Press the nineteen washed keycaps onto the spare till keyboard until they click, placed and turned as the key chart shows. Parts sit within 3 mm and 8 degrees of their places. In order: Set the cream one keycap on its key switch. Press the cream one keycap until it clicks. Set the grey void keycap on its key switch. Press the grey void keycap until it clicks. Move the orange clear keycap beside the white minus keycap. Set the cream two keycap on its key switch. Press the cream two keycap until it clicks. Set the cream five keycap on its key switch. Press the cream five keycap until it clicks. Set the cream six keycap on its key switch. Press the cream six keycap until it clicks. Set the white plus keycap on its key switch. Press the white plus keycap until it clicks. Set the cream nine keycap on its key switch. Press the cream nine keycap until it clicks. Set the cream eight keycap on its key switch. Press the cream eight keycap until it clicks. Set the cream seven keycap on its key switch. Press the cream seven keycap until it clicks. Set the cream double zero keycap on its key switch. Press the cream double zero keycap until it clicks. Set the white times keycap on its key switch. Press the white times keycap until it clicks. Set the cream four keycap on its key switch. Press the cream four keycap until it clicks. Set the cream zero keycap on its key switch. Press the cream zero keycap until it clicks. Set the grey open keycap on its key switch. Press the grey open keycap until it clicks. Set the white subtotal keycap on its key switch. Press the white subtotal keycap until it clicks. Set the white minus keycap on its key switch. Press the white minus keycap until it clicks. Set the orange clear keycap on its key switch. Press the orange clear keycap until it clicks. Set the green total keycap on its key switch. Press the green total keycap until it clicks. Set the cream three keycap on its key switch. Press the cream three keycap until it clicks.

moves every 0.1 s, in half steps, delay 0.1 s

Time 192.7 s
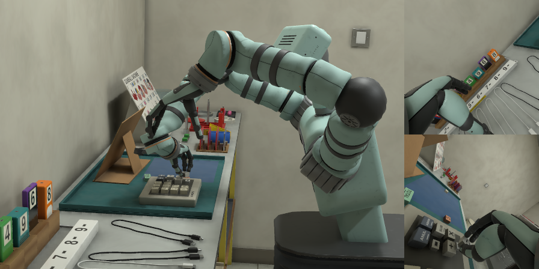C513 R489641731518592536540460583013t513525604i518551605m503552605e514564734 L489581586500600500600500492081t513510603i518411604m503410605e575555547

R468502499499444502500
R483504501499468502500
R494504501499488502500
hold
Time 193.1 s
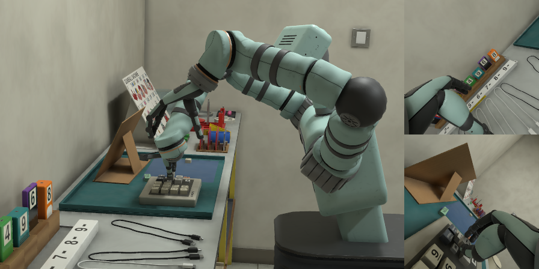C513 R480642731501592540501460592013t513525604i518551605m503552605e515561732 L489581586500600500600500492081t513510603i518411604m503410605e575555547

R502500501
hold
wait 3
R502498504
hold
